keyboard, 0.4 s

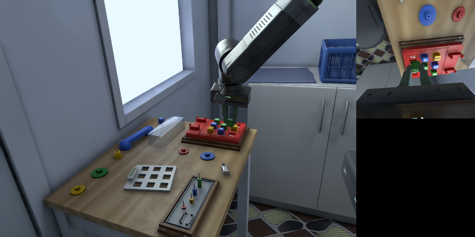R 140 338 752, 5 95 30, -91 -8 41, 18. Camera 430, -3 39 92, 100 8 0

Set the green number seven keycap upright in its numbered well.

> d4 f10 w3 e1 x6
